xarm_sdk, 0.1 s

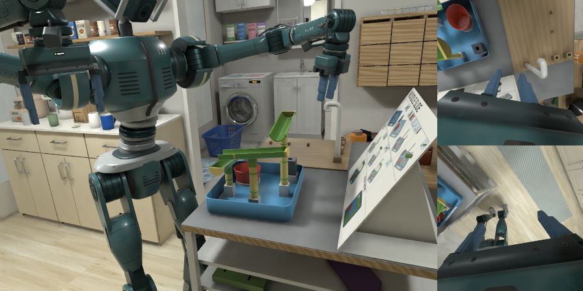R 369 -299 318, 0 0 -100, 0 -100 0, 110. L 487 386 246, -19 0 -98, 0 100 0, 36. Base. Camera 1027 -459 423, -75 59 -31, 64 77 -8
right.set_servo_cartesian([368.6, -299.2, 318.5, -180.0, 0.0, -0.1])
right.set_gripper_position(850)
left.set_servo_cartesian([487.4, 385.8, 246.0, -179.9, -10.8, -179.9])
left.set_gripper_position(278)
base.move(0.0, 0.0, 0.0)

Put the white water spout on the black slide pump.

right.set_servo_cartesian([368.3, -299.1, 318.7, -180.0, 0.0, -0.1])
left.set_servo_cartesian([485.5, 418.2, 246.0, -180.3, -12.5, -170.6])
base.move(-0.1, 0.0, 0.0)
